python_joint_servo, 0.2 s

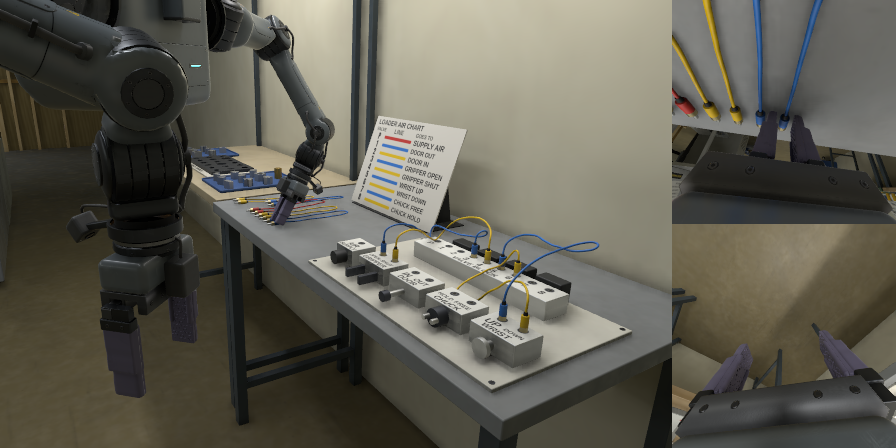R joints -35 97 9 136 -67 -15 136, 261 -383 157, 0 0 -100, 0 100 0, 94. L joints 64 93 -126 91 -52 20 -54, 62 554 17, -36 -34 -87, 68 -73 0, 22. Torso joints 575. Base. Camera 549 -805 456, -21 93 -30, 97 23 1
right.servo_j([-0.616, 1.691, 0.158, 2.376, -1.170, -0.255, 2.371])
right.gripper.move(0.094)
left.servo_j([1.125, 1.630, -2.202, 1.588, -0.910, 0.341, -0.937])
left.gripper.move(0.022)
torso.move(0.575)
base.move(0.000, 0.000, 0.000)

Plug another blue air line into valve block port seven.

right.servo_j([-0.612, 1.687, 0.157, 2.376, -1.174, -0.255, 2.370])
left.servo_j([1.124, 1.630, -2.203, 1.590, -0.905, 0.337, -0.935])
left.gripper.move(0.000)
